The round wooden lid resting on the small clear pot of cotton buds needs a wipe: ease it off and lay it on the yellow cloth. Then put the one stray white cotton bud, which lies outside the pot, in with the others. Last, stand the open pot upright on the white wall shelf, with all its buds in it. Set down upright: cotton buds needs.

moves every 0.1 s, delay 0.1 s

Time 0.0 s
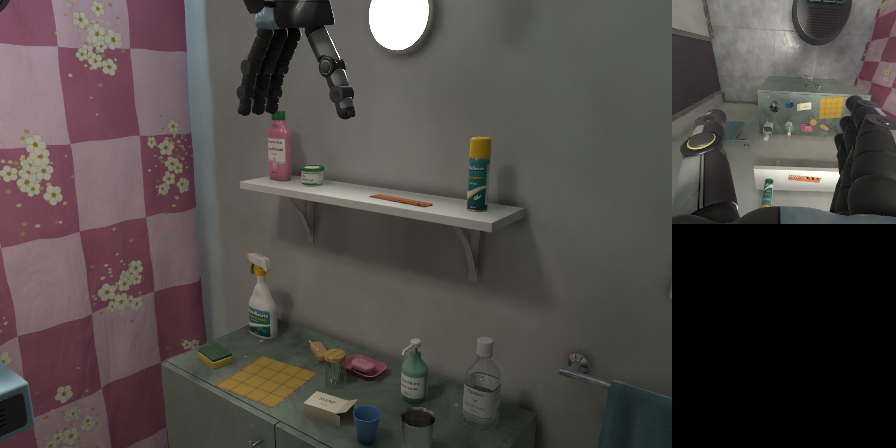C514 R488504472501600500422501563152t500408676i530590678m500590678r470590678e377460449

hold
R500504504t500503500i500497500m500497500r500497500
R500512509t500507500i500493500m500493500r500493500
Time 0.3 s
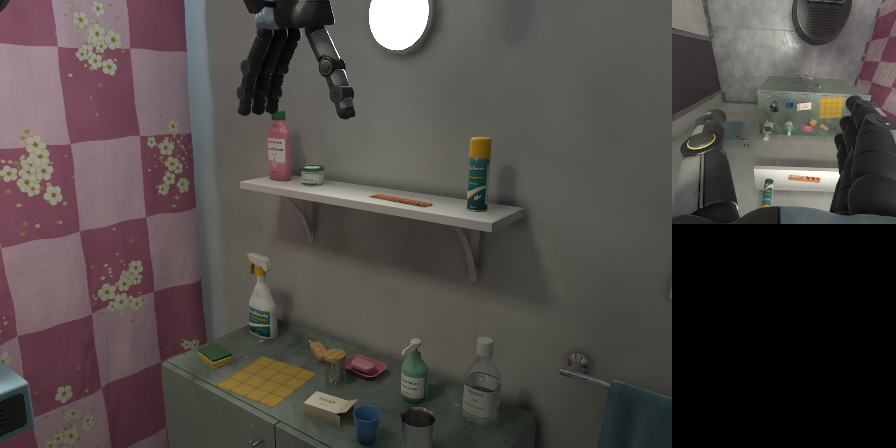C514 R488504472501600500422501563152t500408676i530590678m500590678r470590678e377460449

R501523517t500510500i500490500m500490500r500490500
R502533525t500510499i500490499m500490499r500490499
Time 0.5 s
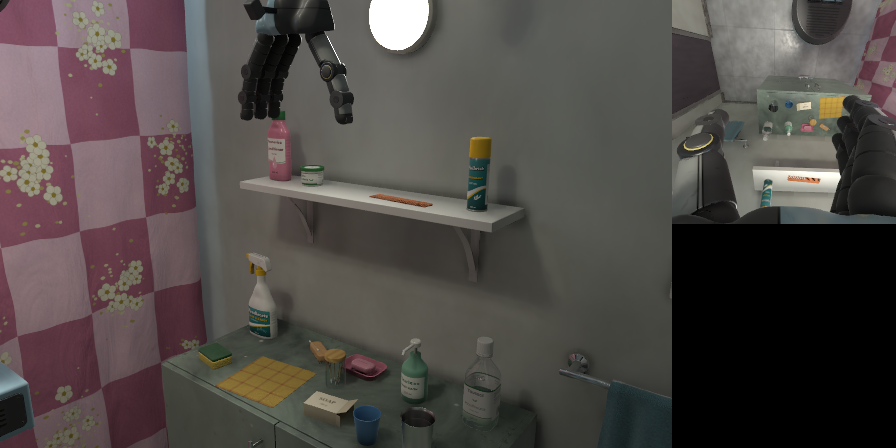C514 R488507474501600500422501563148t500413677i530585679m500585679r470585679e376460449

R502540530t500509499i500490499m500490499r500490499
R502545534t500507500i500490500m500490500r500490500
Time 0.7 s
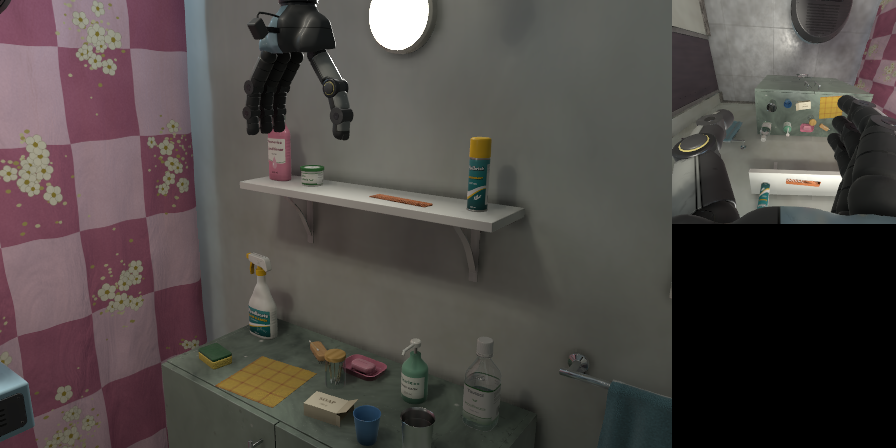C514 R489514480501600500422501563135t500419676i530577678m500577678r470577678e377460450

R502546535t500507500i500490500m500490500r500490500
R502547536t500507500i500489500m500489500r500489500
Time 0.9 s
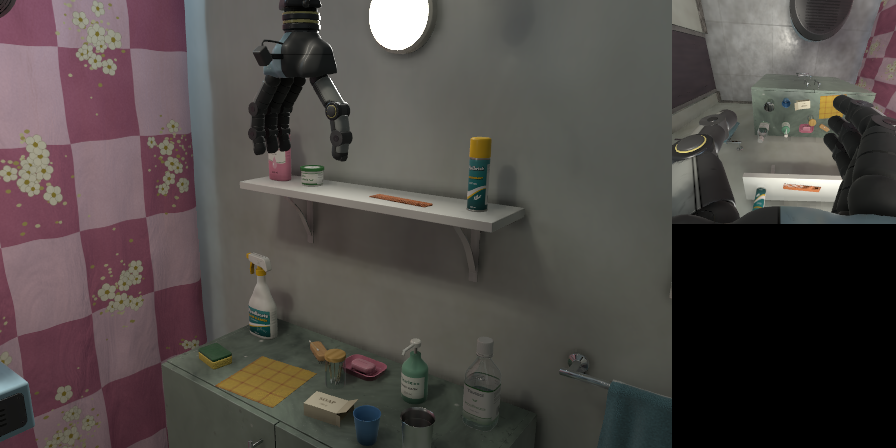C514 R489523486501600500422501563125t500423676i530571678m500571678r470571678e378461452

R502547535t500507500i500489500m500489500r500489500
R502547535t500508499i500489500m500489500r500489500
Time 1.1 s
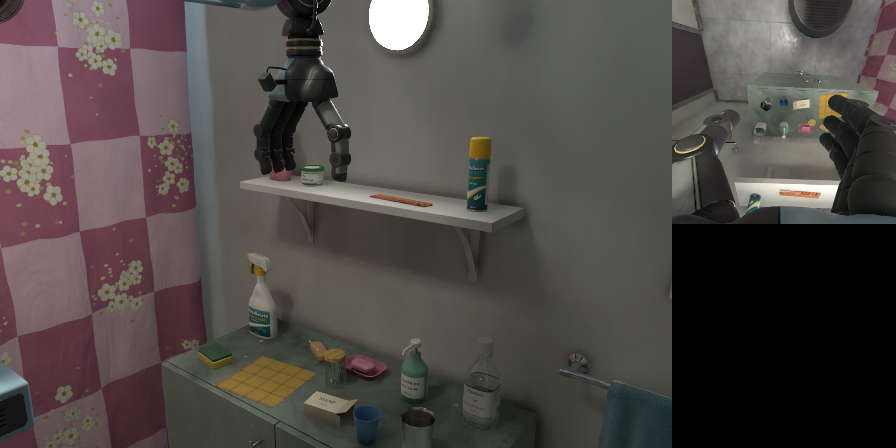C514 R489533494501600500422501563114t500427676i530565678m500565678r470565678e379461454

R502546535t500508499i500489500m500489500r500489500
R503546535t500509500i500495500m500495500r500495500
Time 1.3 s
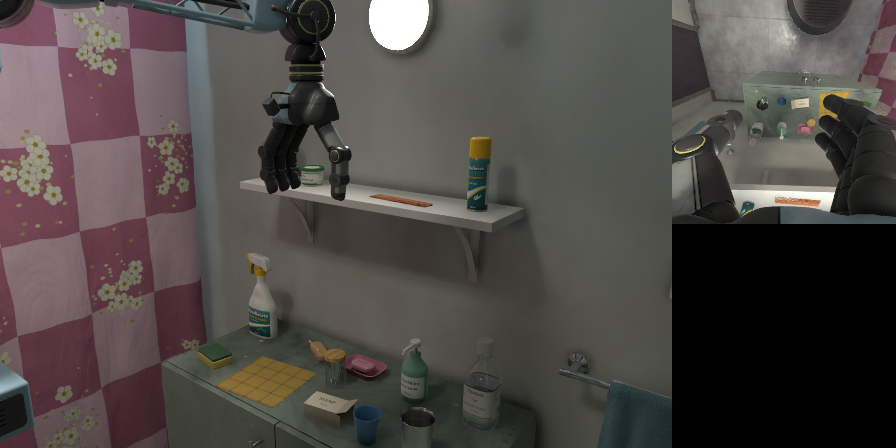C514 R490542501501600500422501563103t500432676i530558678m500558678r470558678e382463456

R502547535t500509500i500495500m500495500r500495500
R502547535t500510500i500496500m500496500r500496500
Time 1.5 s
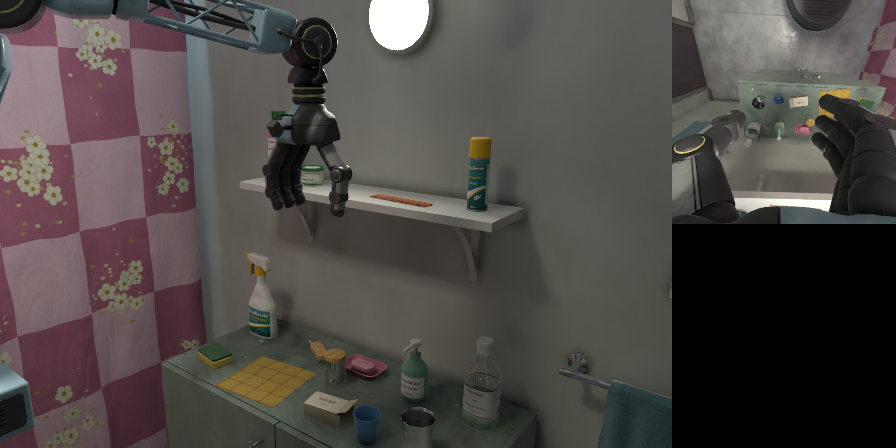C514 R490552508500600500422501563095t500436676i530554678m500554678r470554678e385464459

R502547535t500501500i500499500m500499500r500499500
R502546535t500506500i500495500m500495500r500495500
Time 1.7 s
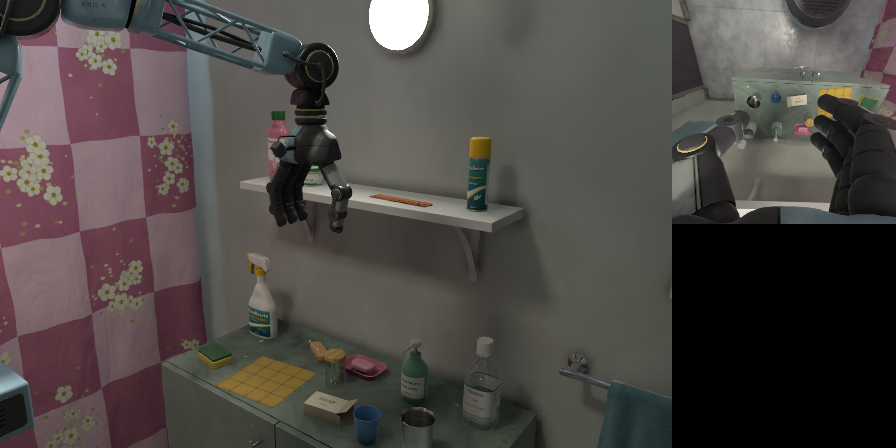C514 R491564517500600500422500563087t500442676i530552678m500552678r470552678e390467465

R502546536t500500499i500499500m500499500r500499500
R502547535t500504500
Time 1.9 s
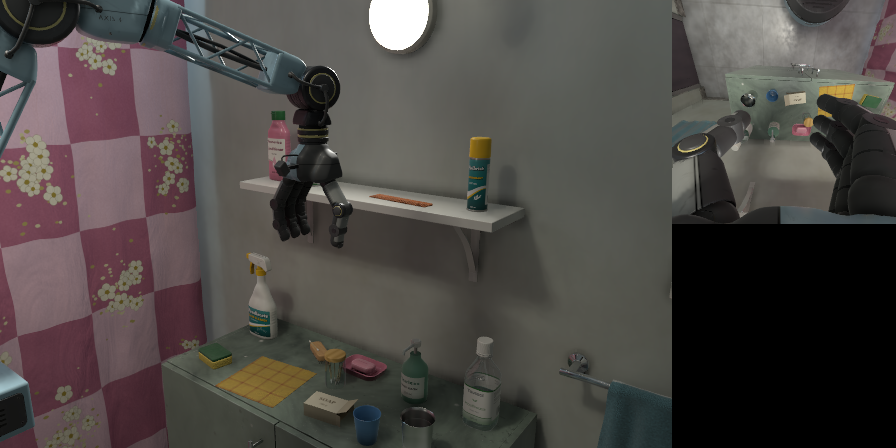C514 R491571522500600500422500563085t500442676i530550678m500550678r470550678e392469467

R502547535t500503500i500499500m500499500r500499500
R503547535t500512500i500494500m500494500r500494500
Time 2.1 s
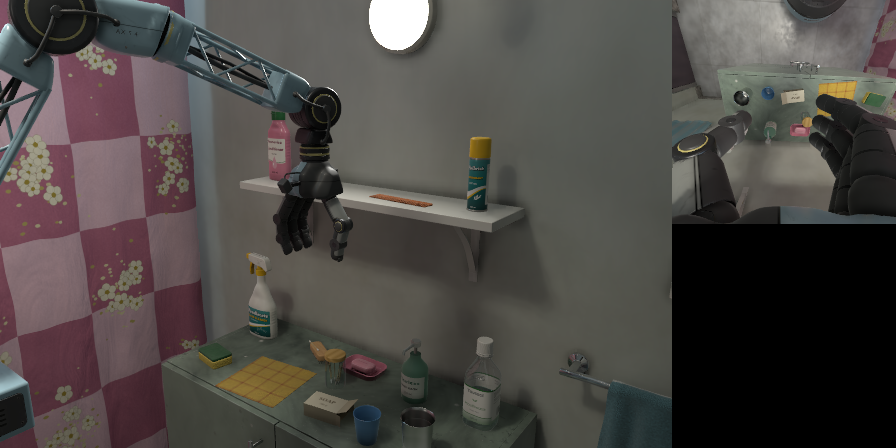C514 R491583531500600500422500563083t500444676i530550678m500550678r470550678e399474474

R503546535t500502500i500501500m500501500r500501500
R503547535t500501500i500502500m500502500r500502500
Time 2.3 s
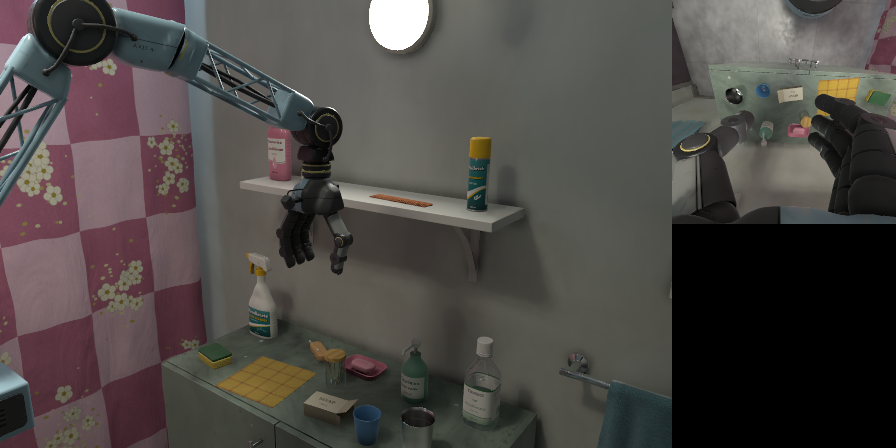C514 R492590537500600500422500563075t500449676i530547678m500547678r470547678e401476476

R502547535500500500500
R502547535
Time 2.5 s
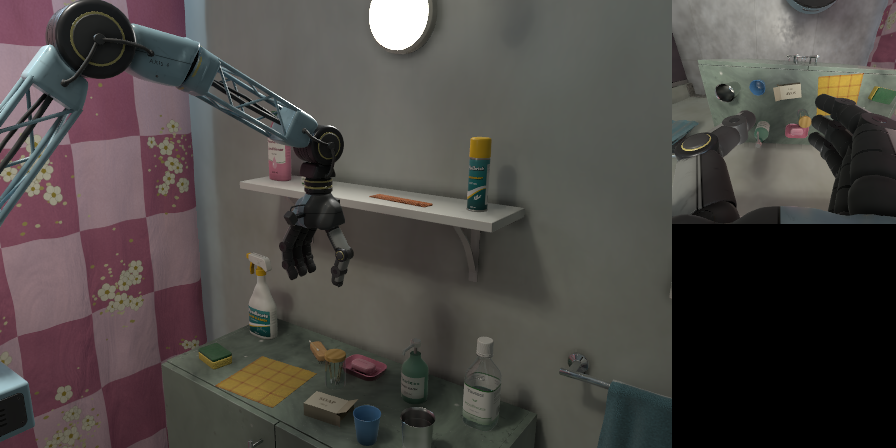C514 R492602545500600500422500563078t500448676i530550678m500550678r470550678e408483484

R502547536t500499500
R502546535
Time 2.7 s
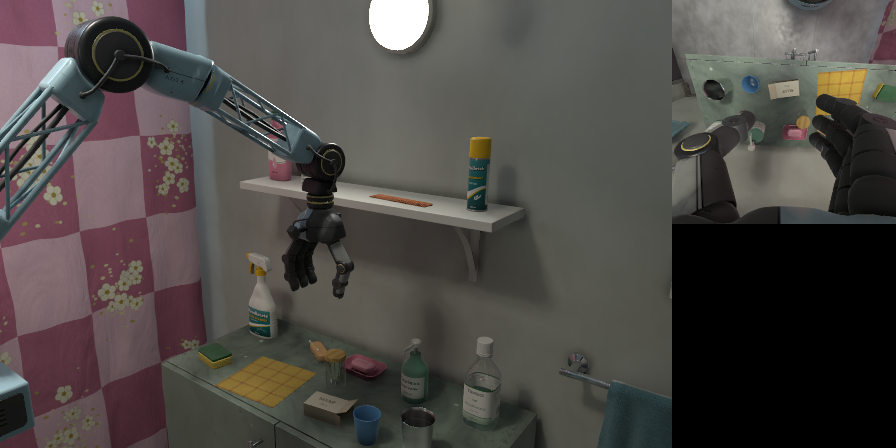C514 R493609551500600499422500563079t500448676i530550678m500550678r470550678e410486487

R503546535e515530530
R503546535
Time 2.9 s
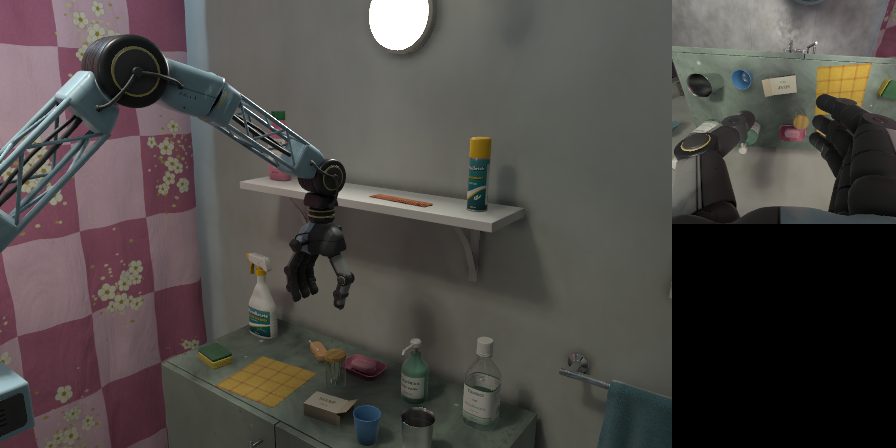C514 R493618558500600499422500563079t500448676i530550678m500550678r470550678e413492493

R502547536
R502547535
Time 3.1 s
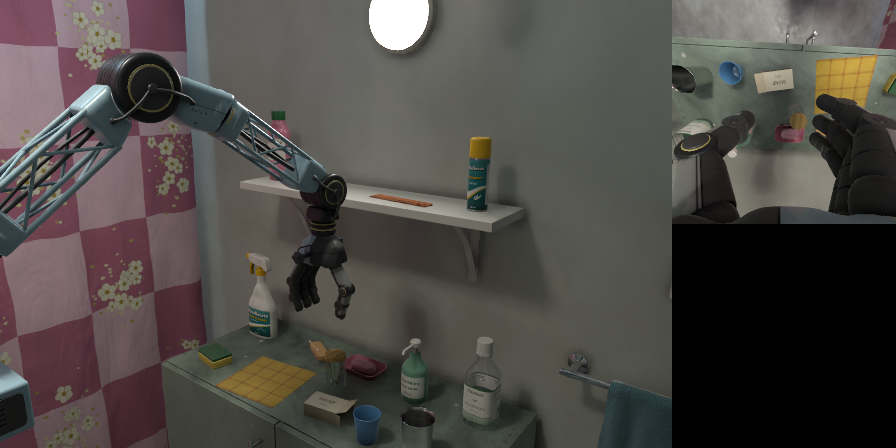C514 R494630567500600499422500563079t500448676i530550678m500550678r470550678e418502502

R503547535
R503547535
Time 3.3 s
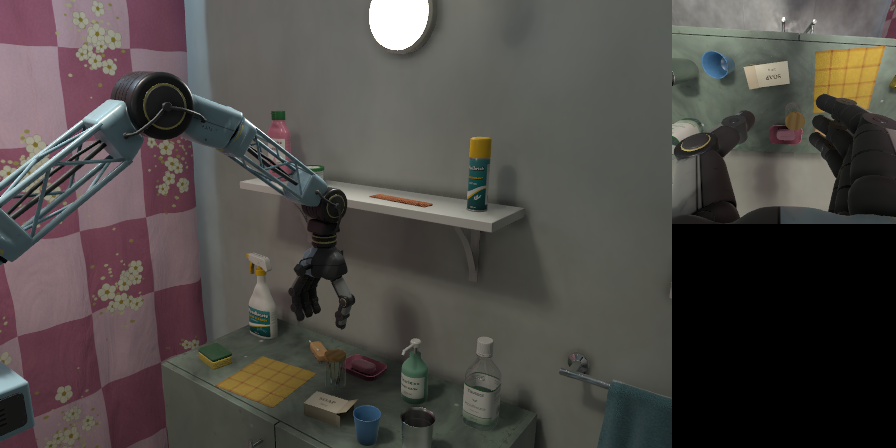C514 R494640574500600499422500563079t500448676i530550678m500550678r470550678e421510508

R503545534
R502541530
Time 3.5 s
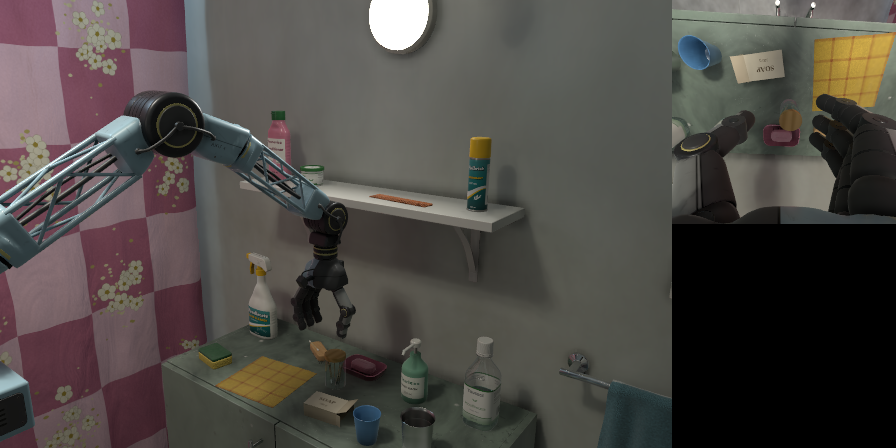C514 R495649581500600499422500563079t500448676i530550678m500550678r470550678e423519513

R502532524
R502522517
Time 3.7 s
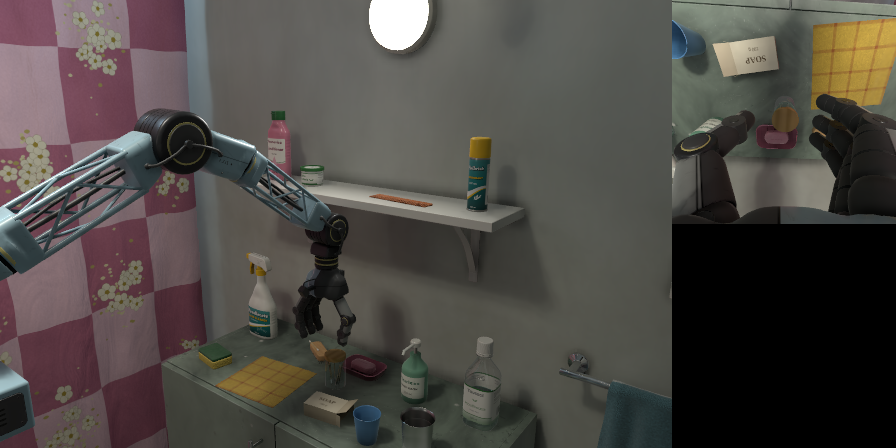C514 R495655585500600499422500563079t500448676i530550678m500550678r470550678e424523516

R501512510
hold
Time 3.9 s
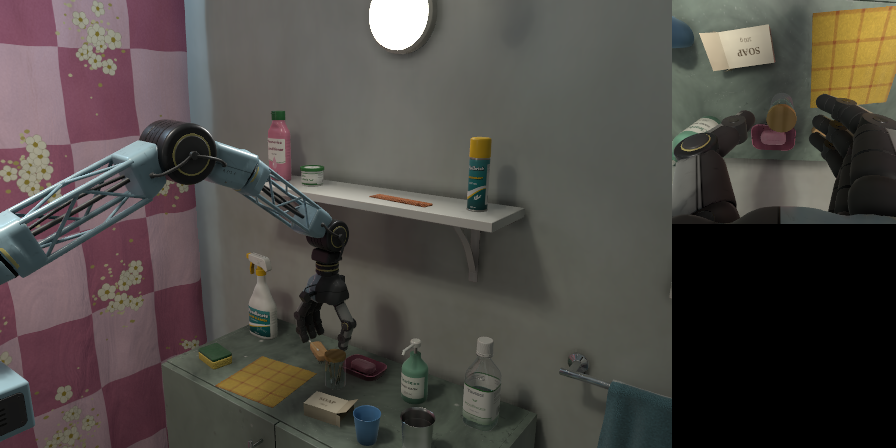C514 R495659588500600499422500563079t500448676i530550678m500550678r470550678e425528518

hold
hold
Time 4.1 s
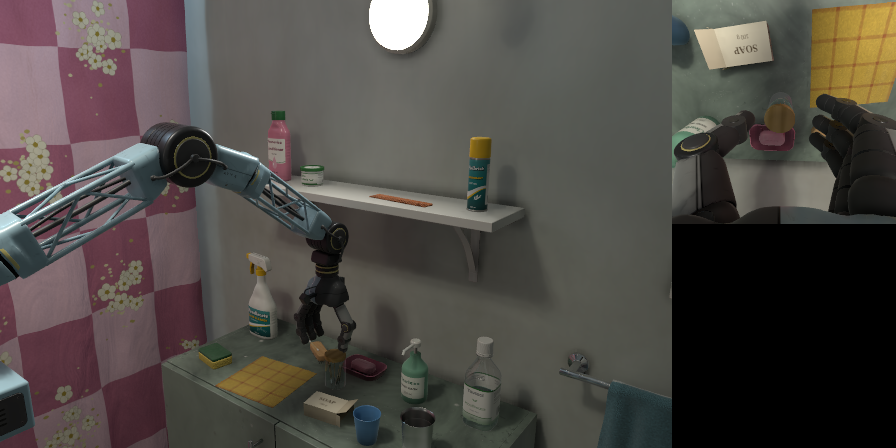C514 R495660589500600500422500563079t500448676i530550678m500550678r470550678e425530519

hold
R506505504t500502500i500498500m500498500r500498500
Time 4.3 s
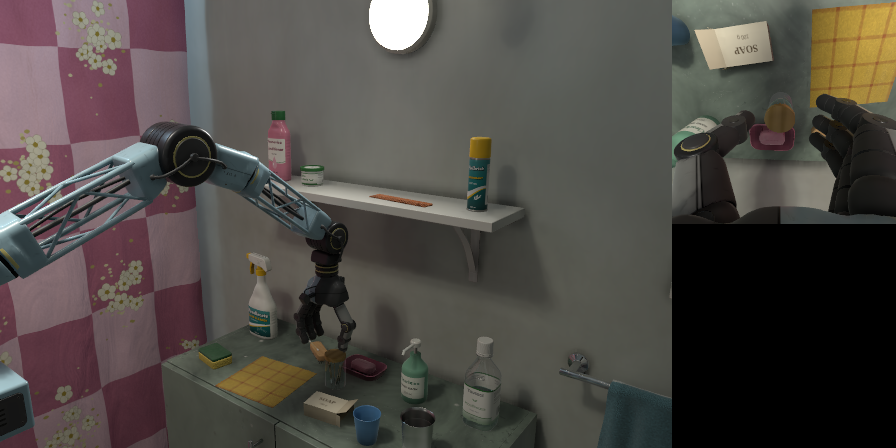C514 R495660589500600500422500563079t500448676i530550678m500550678r470550678e425529519

R511510508t500503500
R514519509t500501500i500499500m500499500r500499500
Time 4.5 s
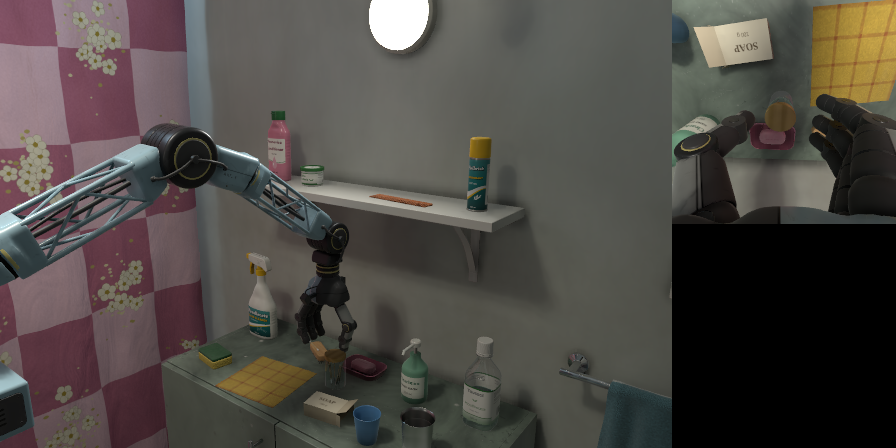C514 R496660590500600500422500563078t500448676i530550678m500550678r470550678e425530519

R512524509i500499500m500499500r500499500
R508524505
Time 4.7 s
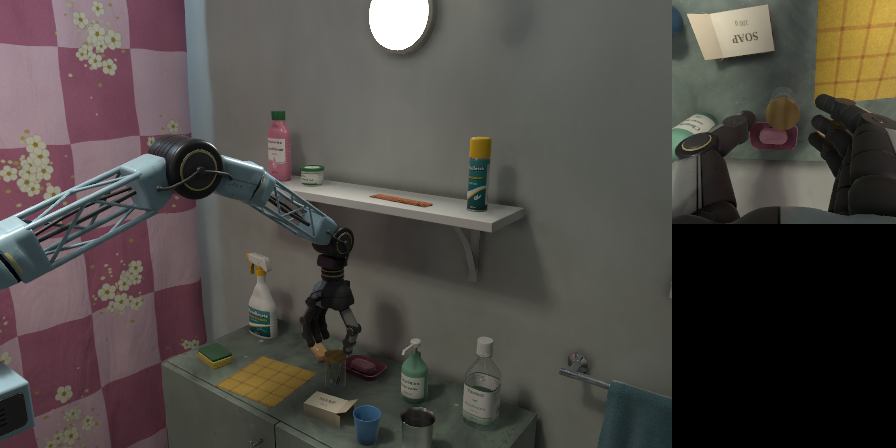C514 R500666592500600500422500563077t500449676i530549678m500549678r470549678e428539521

R504518503
R501510500
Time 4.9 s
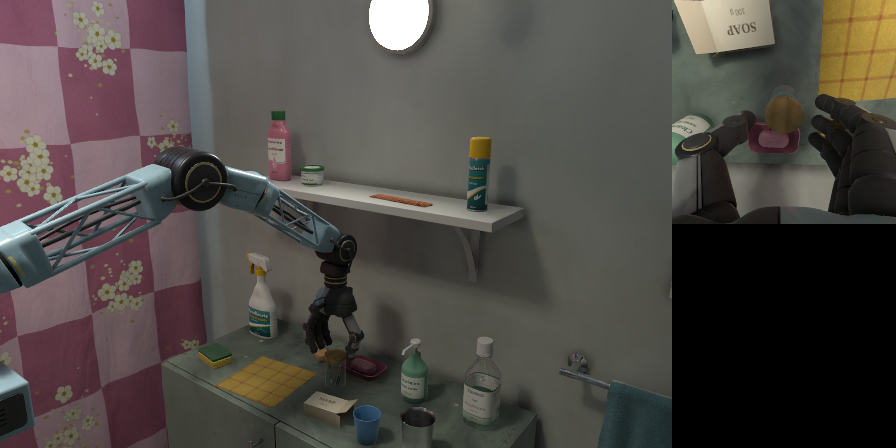C514 R500669593500600500422500563076t500449676i530549678m500549678r470549678e429542522

hold
hold
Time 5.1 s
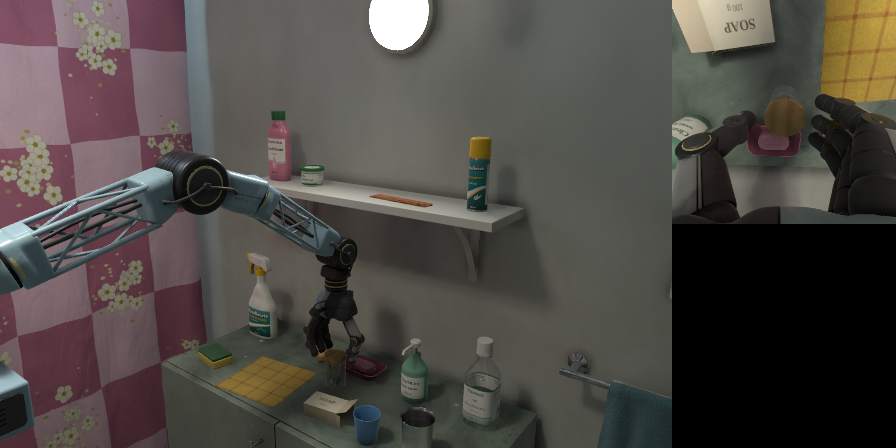C514 R500671593500600500422500563076t500449676i530549678m500549678r470549678e429544522

hold
Rt500503500i500496500m500496500r500496500
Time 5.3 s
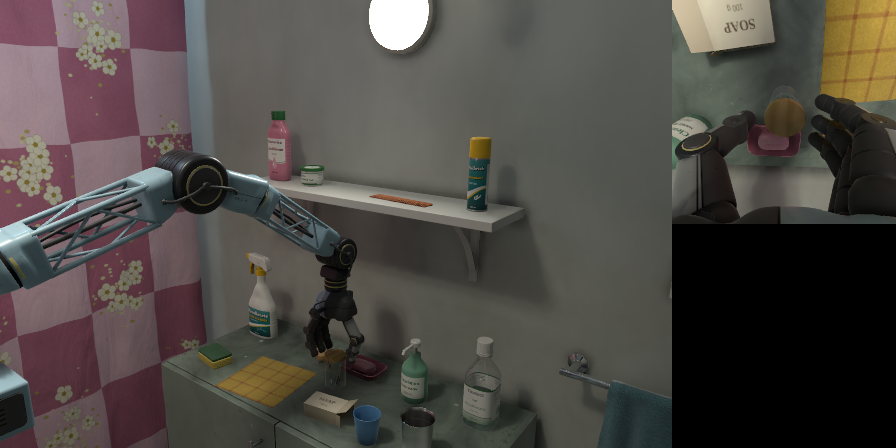C514 R500671593500600500422500563076t500449676i530549678m500549678r470549678e429543522

Rt500507500i500493500m500493500r500493500
Rt500510500i500490500m500490500r500490500
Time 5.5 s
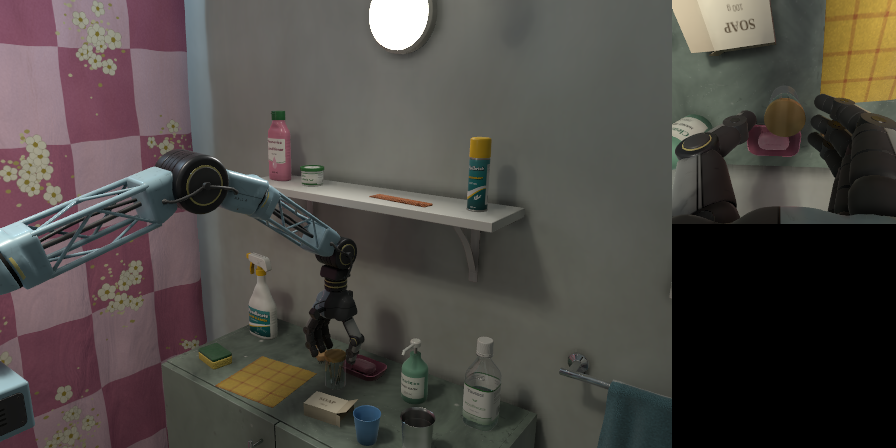C514 R500671593500600500422500563074t500450676i530547678m500547678r470547678e429543522

Rt500512500i500489500m500489500r500489500
Rt500512500i500489500m500489500r500489500
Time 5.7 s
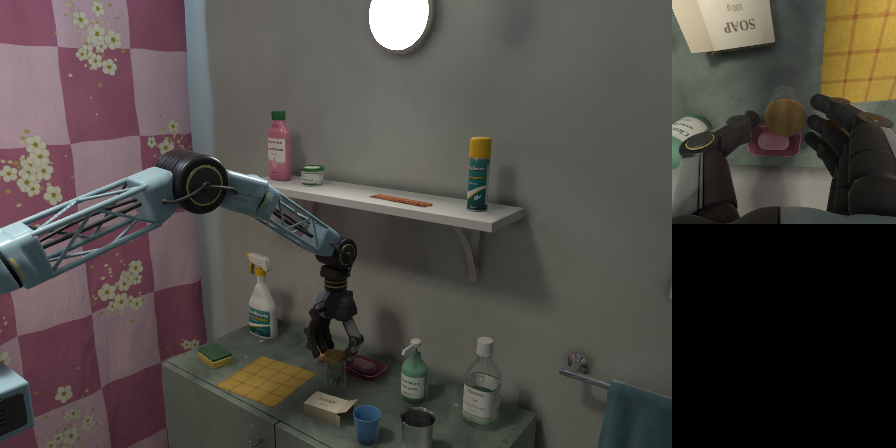C514 R500671593500600500422500563058t500458676i530539678m500539678r470539678e429543522

Rt500512500i500488500m500488500r500488500
Rt500499500i500488500m500501500r500488500
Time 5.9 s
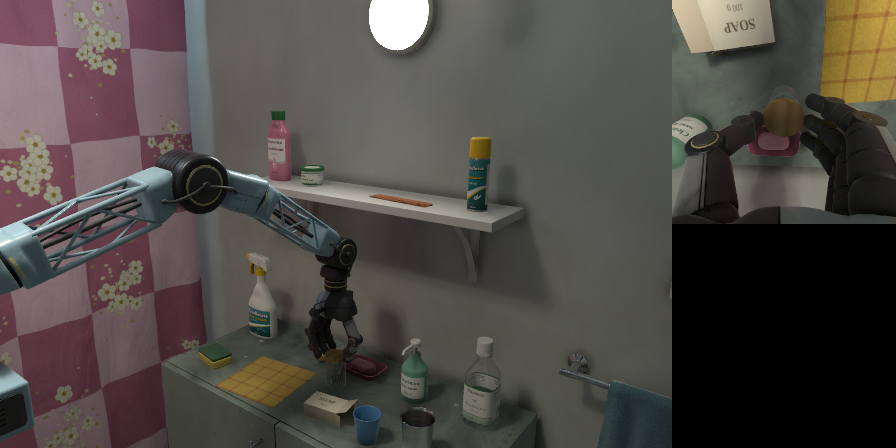C514 R500671593500600500422500563051t500462676i530532678m500537679r470532678e429543522

Ri500488500m500500499r500488500
Rt500503499i500501500m500497499r500501500
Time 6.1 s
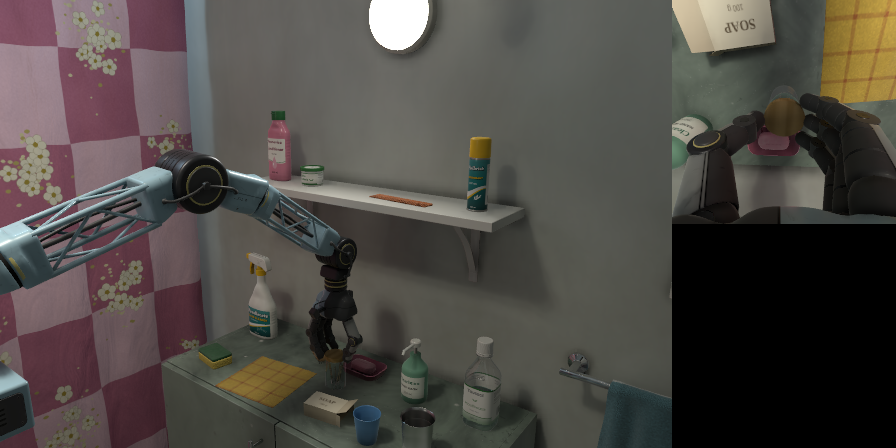C514 R501671593500600500422500563053t500461676i530527678m500538679r470527678e429543522

Rt500507498i500502499m500495499r500502499
Rt500511498i500502499m500494499r500502499
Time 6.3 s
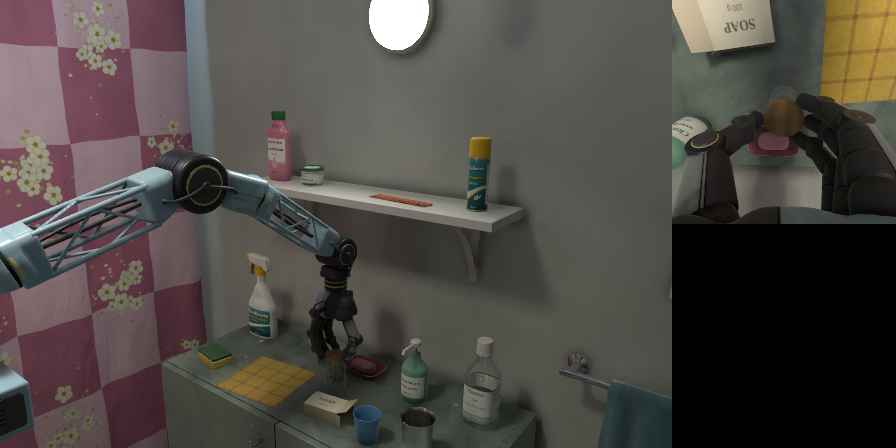C514 R500671593500600500422500563053t500461676i530526678m500537678r470525678e429543522

Rt500511498i500499499m500493499r500499499
R500496500t500509499
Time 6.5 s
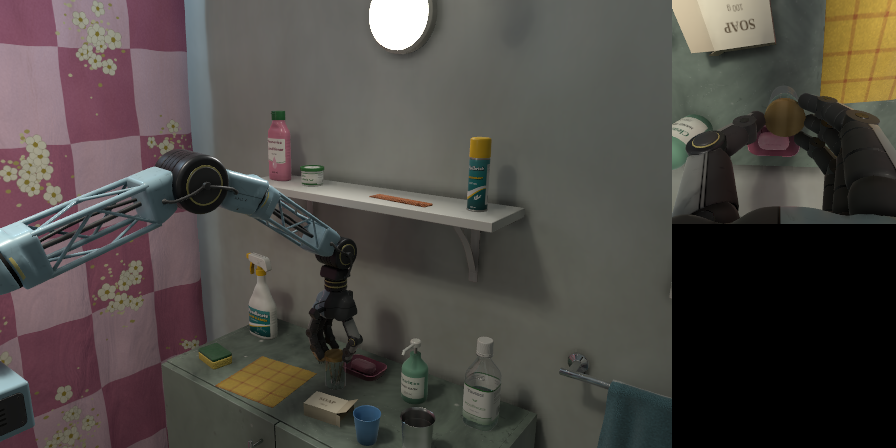C514 R500671593500600500422500563051t500464676i530527677m500538678r470526677e429543522

R500490500m500491499
R500485500i500498500m500490498
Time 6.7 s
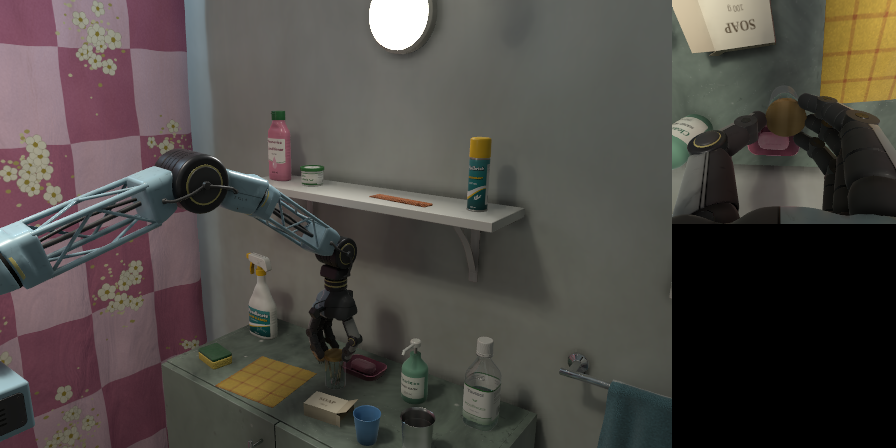C514 R501670593500600500422500563051t500465676i530526677m500539679r470526677e429543522

R500483500
R500487500
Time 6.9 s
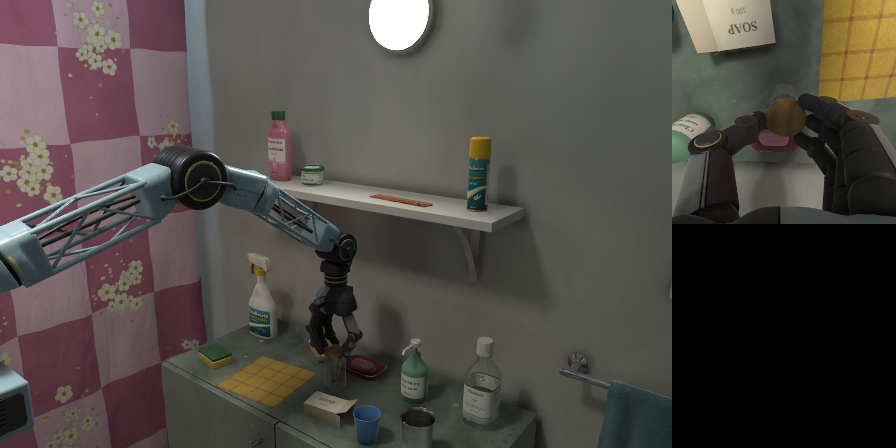C514 R500667593500600500422500563051t500465676i530526677m500539679r470526677e429541522

hold
hold
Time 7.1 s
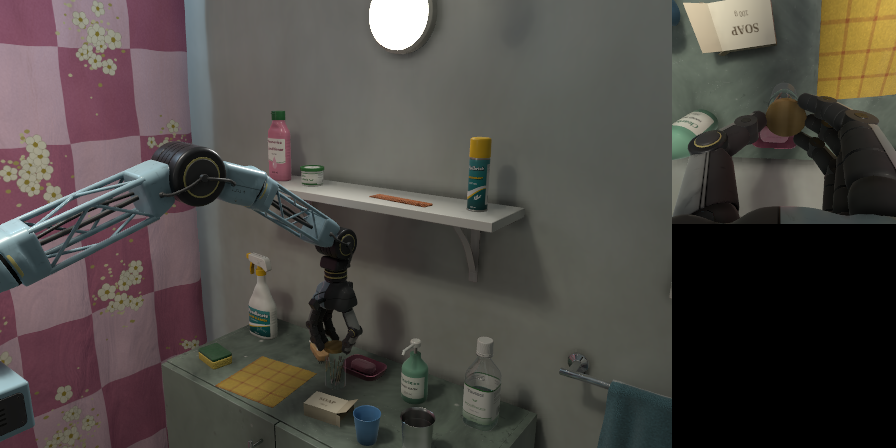C514 R500664593500600500422500563051t500465676i530526678m500539679r470526677e428539521

R500500500
hold
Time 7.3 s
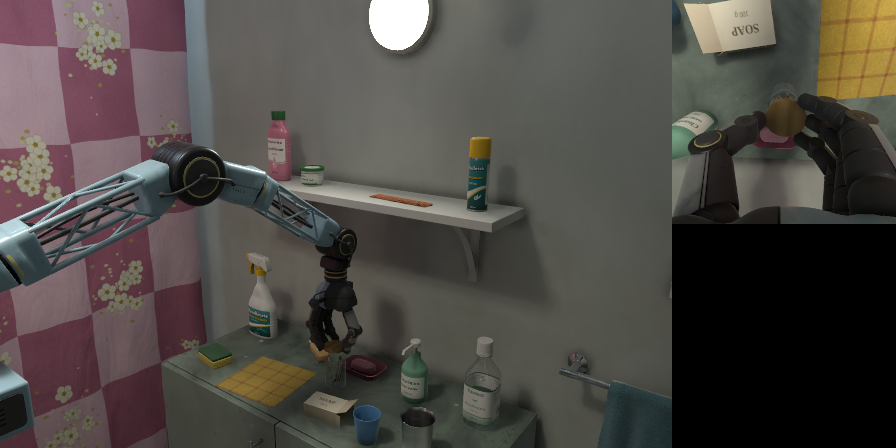C514 R501665593500600500422500563051t500465676i530526678m500539679r470526677e428539521

R498499500
R491499501
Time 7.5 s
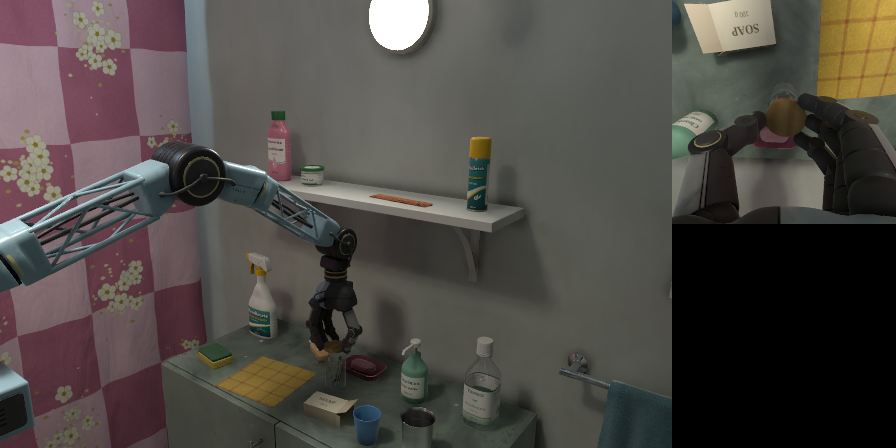C514 R500664593500600500422500563051t500465676i530526678m500539679r470526677e428539521

R480499503
R465500505e483480507
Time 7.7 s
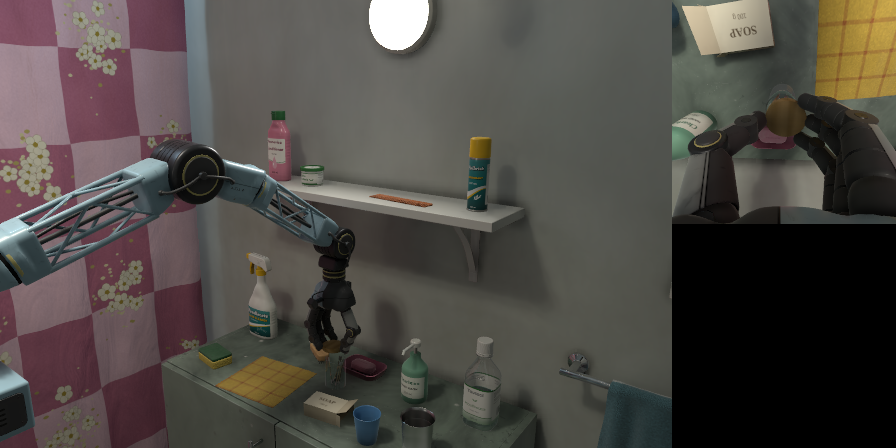C514 R498664593500600500422500563051t500465676i530526678m500539679r470526677e428538521

R454503507e477477510
R447508508e475478512
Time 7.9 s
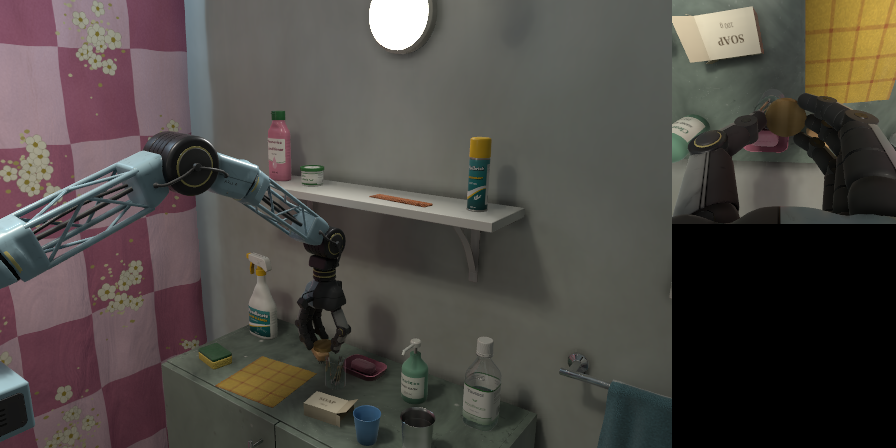C514 R491665594500600500422500563051t500465676i530526678m500539679r470526677e425534522

R445514508e475483513
R445521507
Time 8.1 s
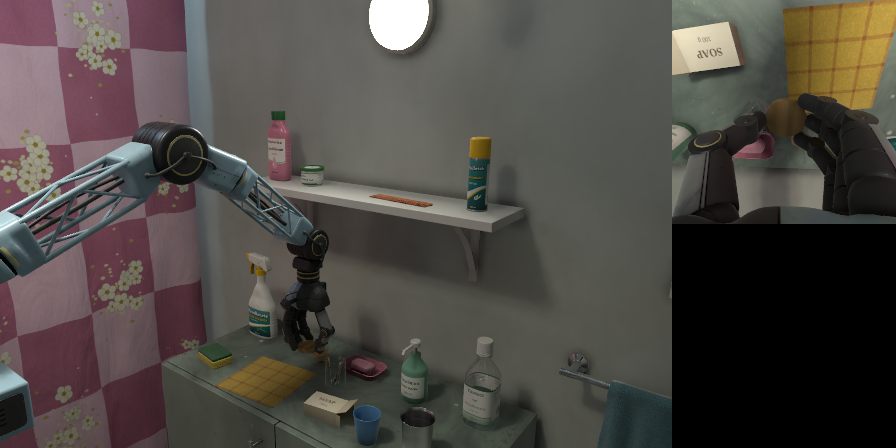C514 R480667596501600500422500563051t500465676i530526678m500539679r470526677e420530524

R447526507
R449529507
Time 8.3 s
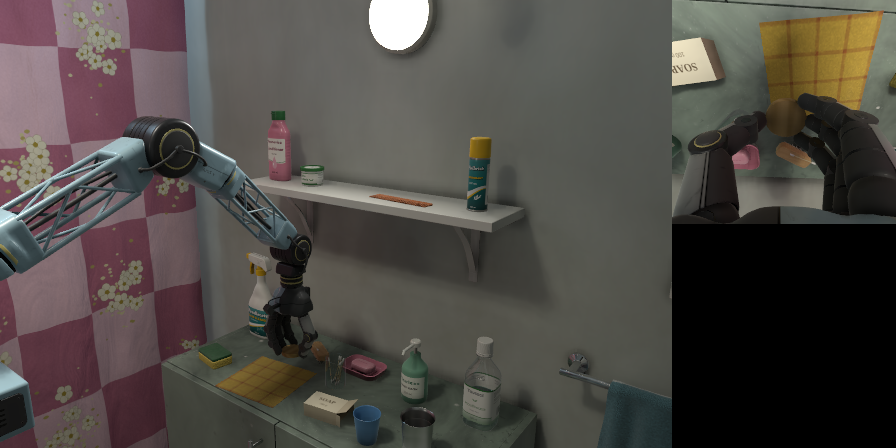C514 R469671597501600500422500563051t500465676i530526678m500539679r470526677e415527527

R454530507
R468532504
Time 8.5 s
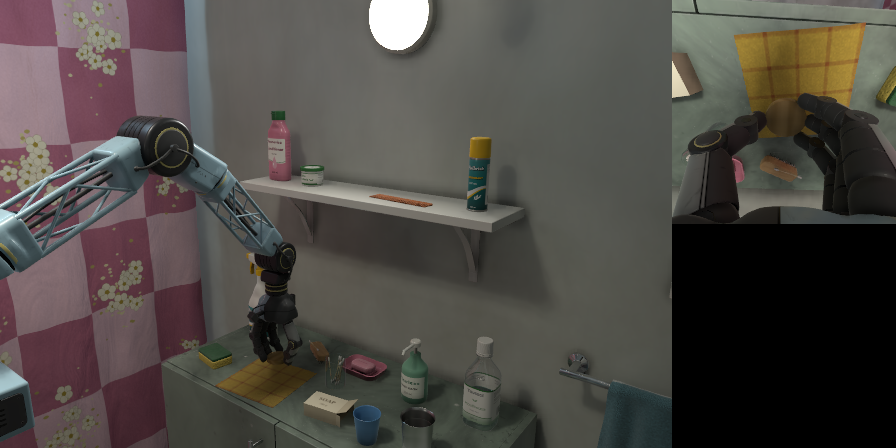C514 R459677599501600500422500563051t500465676i530526678m500539679r470526677e411527530

R484532502
R496527500
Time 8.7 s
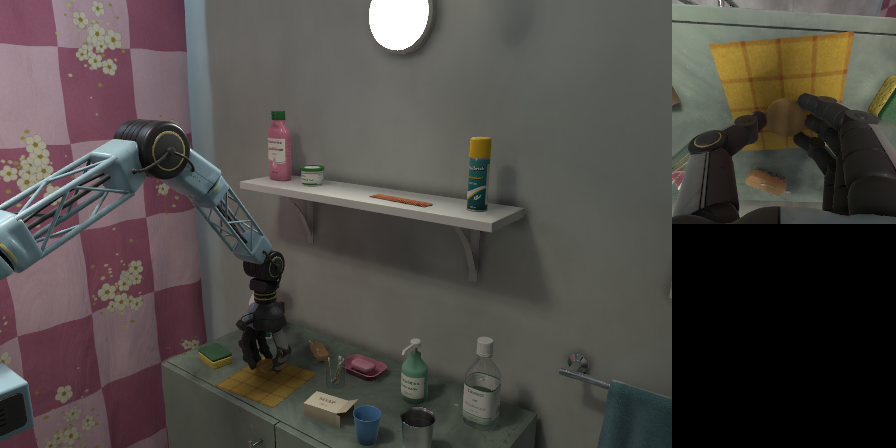C514 R453684599501600500422501563051t500465676i530526678m500539679r470526677e408529533

R500518500
R500508500
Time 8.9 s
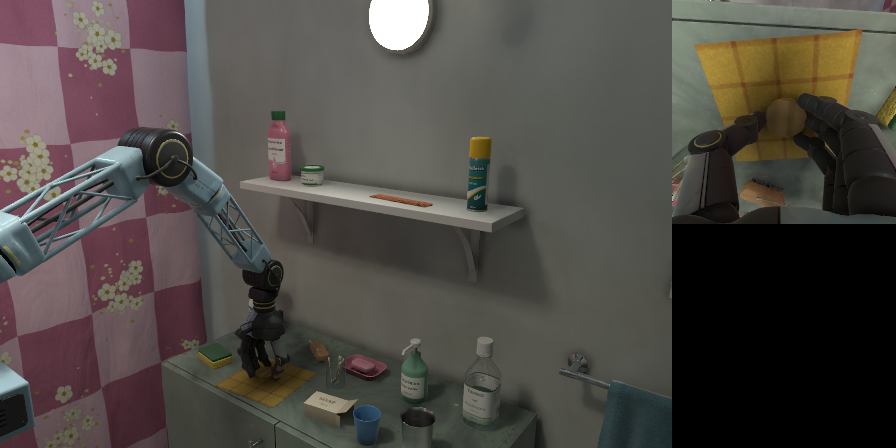C514 R453689599500600500422500563051t500465676i530526678m500539679r470526677e409533535

R500502500
hold
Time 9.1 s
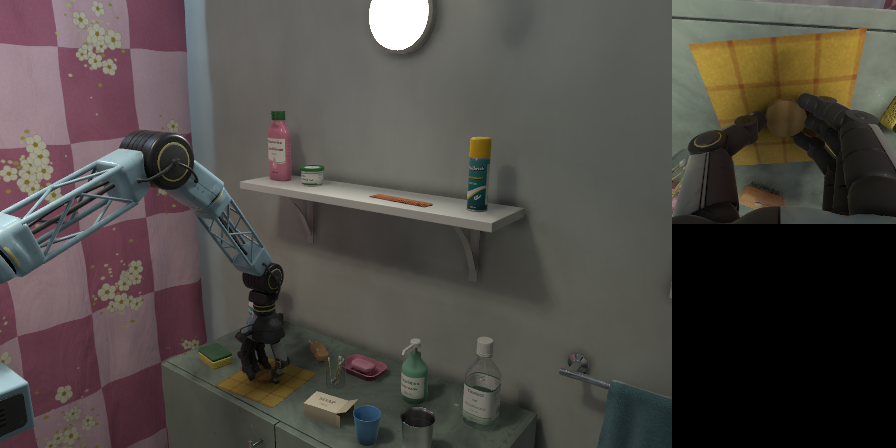C514 R453690600500600500422500563051t500465676i530526678m500539679r470526677e409534535

hold
Rt500503499i500499499m500495499
Rt500501500i500499500m500499500
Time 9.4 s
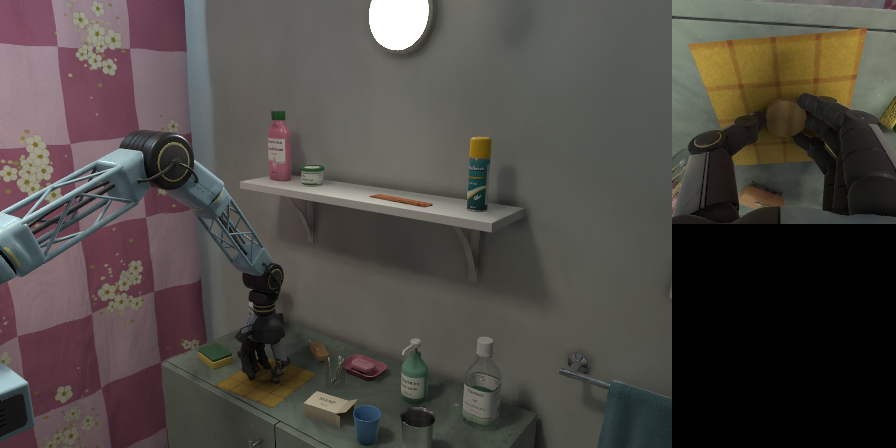C514 R453690599500600500422500563051t500465676i530526677m500539679r470526677e409534535

Rt500499500i500501500m500501500r500501500
hold
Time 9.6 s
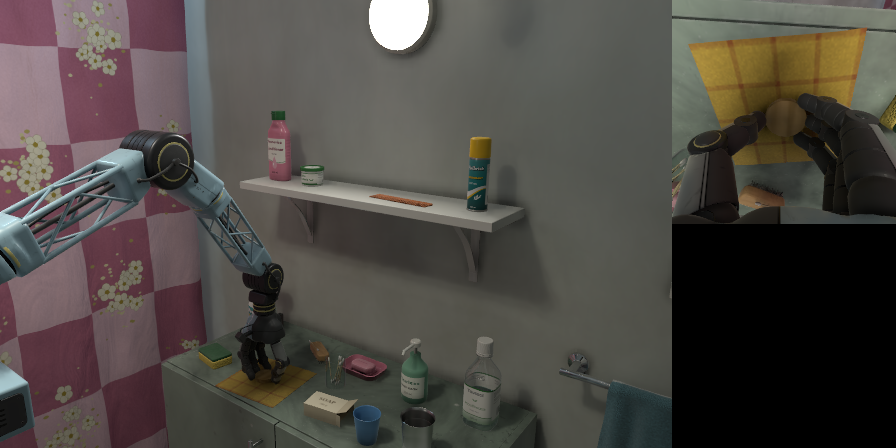C514 R453690599500600500422500563053t500463676i530527678m500540679r470526677e409534535

Rt500499500i500502500m500501500r500502500
Rt500499500i500502500m500501500r500502500
Rt500495500i500506500m500505500r500506500
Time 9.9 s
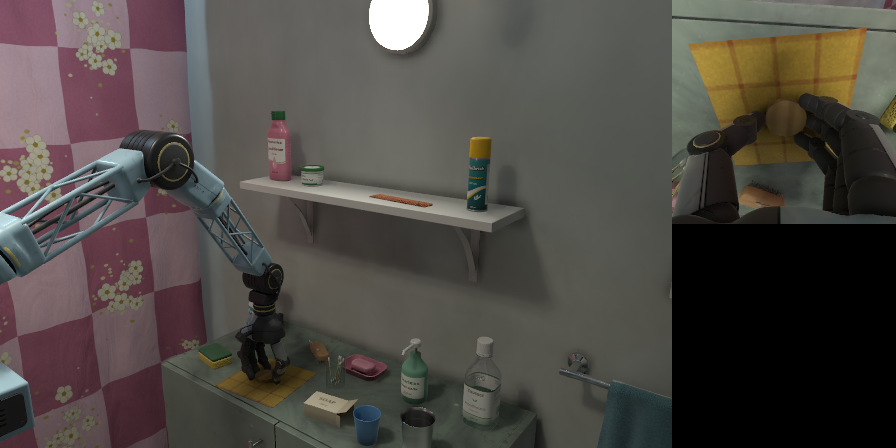C514 R453690599500600500422500563054t500463676i530528678m500541679r470527677e409534535

Rt500492500i500512501m500508500r500513501
Rt500489500i500516501m500510500r500516501
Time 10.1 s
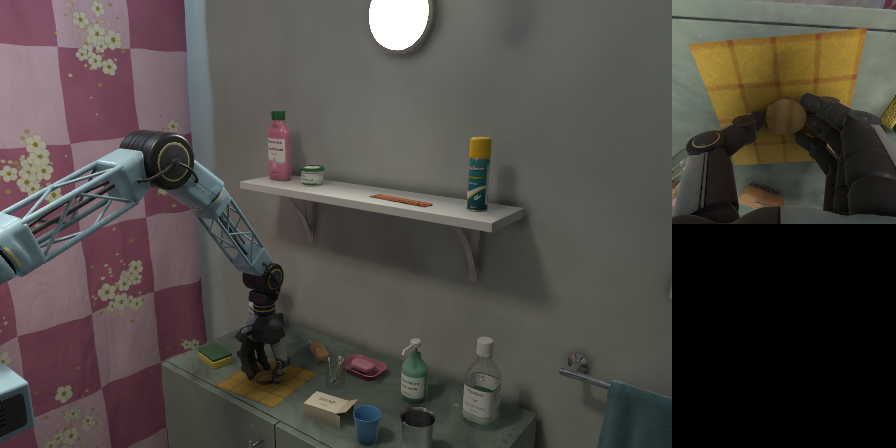C514 R453690599500600500422500563059t500461676i530531678m500543679r470530677e409534535

Ri500514500m500507499r500514500
Rm500503499r500508500
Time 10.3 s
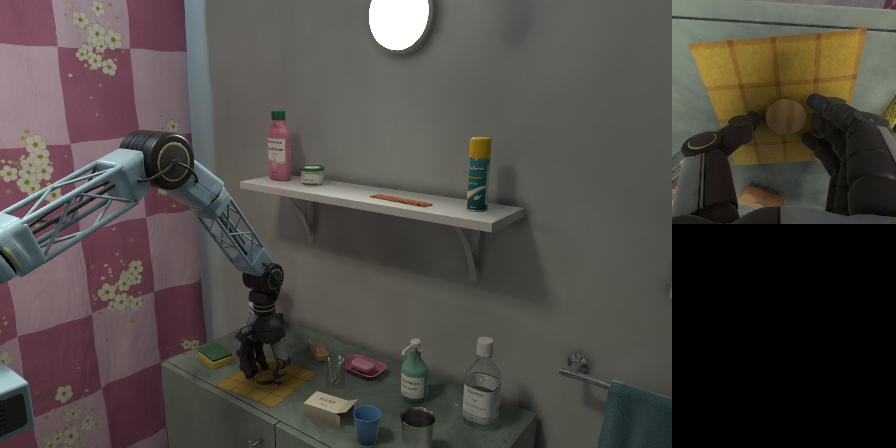C514 R453690599500600500422500563071t500455676i530541679m500549679r470541678e409534535

hold
R500496500i500501500m500498500
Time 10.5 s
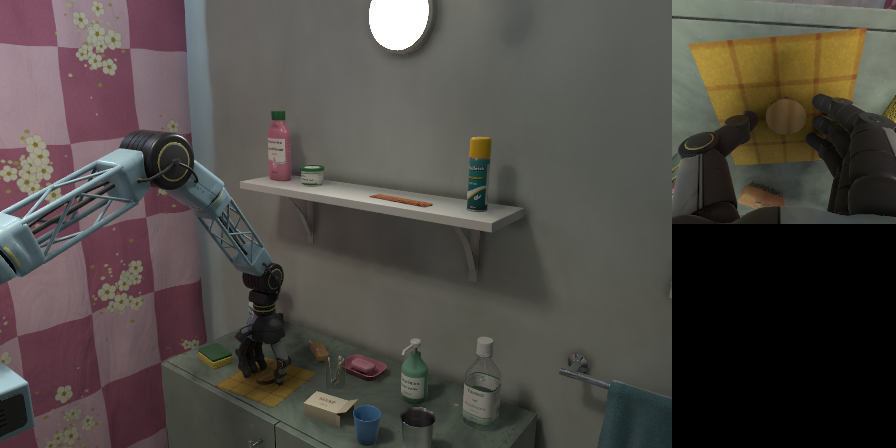C514 R453690599500600500422500563075t500452676i530546678m500551678r470545678e409534535

R500489500
R502480502m500497500
